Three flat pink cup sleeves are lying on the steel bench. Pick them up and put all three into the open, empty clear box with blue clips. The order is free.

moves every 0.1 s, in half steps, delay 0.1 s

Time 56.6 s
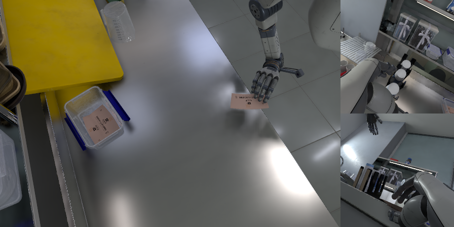C563 R566709367457528414487404475017t515530624i521563625m504563625r487562621l473565609e566660428 L579596263426554540545496589096t515512623i521394624m504394625r487393622l472396602e659620297

R500494500m500495500r500495500l500496500
R498490500t500504500i500495500m500495500r500495500l500496500
R492474497502500502500t500504500i500495500m500495500r500495500l500496500
R481454492504500504500t500504500i500495500m500495500r500495500l500496500
R456444482509498507500t500504500i500495500m500495500r500495500l500496500
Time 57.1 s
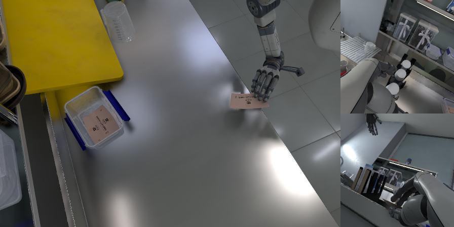C563 R565706367457528414488404475005t515536624i521556625m504555625r487555621l473559609e563658432 L579596263426554540545496589096t515512623i521394624m504394625r487393622l472396602e659620297

R431444472513496513500t500504500i500495500m500495500r500495500l500496500
R416448466515494515500t500504500i500494499m500495500r500495500l500496500
R408450464515490515500t500506500i500493499m500495500l500496500e400444509
R406454467513486513500i500496499m500498499l500495500
R404460467511484511500t500510497i499493498m501496498
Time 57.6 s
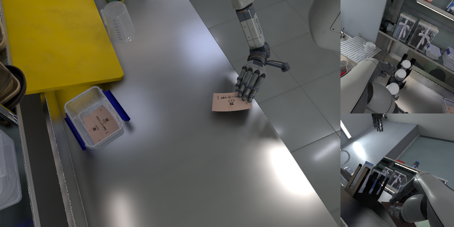C563 R547691360457534416500407462000t515537626i522552626m504550627r487548622l473553609e540645440 L579596263426553540545496589096t515512623i521394624m504394625r487393622l472396602e659620297

R403464467511484511500t501517494i498490496m501494496
R401466467511486511500t501520492i498488495m501492496
R399470469513486509500t501520493
R399472469513488507500
R397474467511490507500
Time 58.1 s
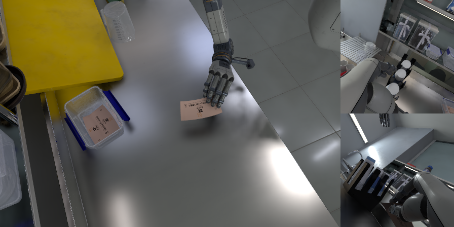C563 R520682350467541415515413452000t515538625i522551626m504550626r487547622l473549609e517626434 L579596263426554540545496589096t515512623i521394624m504394625r487393622l472396602e659620297

R397478469511492505500
R397480471512496503500
R397480471512498503500
R395480472514500501500
R397484471516506499500
